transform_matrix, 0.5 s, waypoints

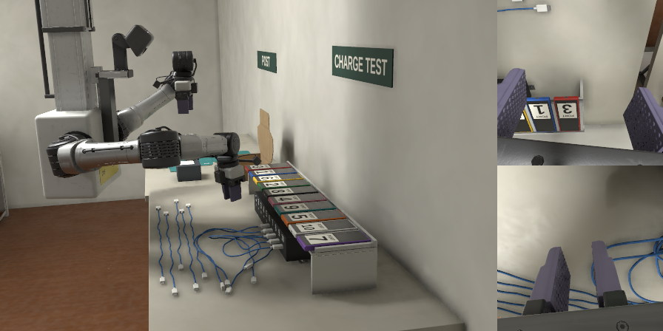R 521 -115 104, 8 7 -99, 64 -77 0, 25. L 330 207 347, 0 0 -100, 0 100 0, 94. Base. Camera 685 -1866 613, -6 97 -23, 100 5 -3
right matrix: 0.761 0.644 0.084 0.521 0.640 -0.765 0.066 -0.115 0.107 0.004 -0.994 0.104; gripper: 0.025
left matrix: -1.000 0.000 0.000 0.330 0.000 1.000 0.000 0.207 0.000 0.000 -1.000 0.347; gripper: 0.094
base: 0.000 0.000 0.000

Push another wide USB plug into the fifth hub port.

right matrix: 0.295 0.955 0.030 0.424 0.949 -0.297 0.108 0.005 0.112 -0.003 -0.994 0.097
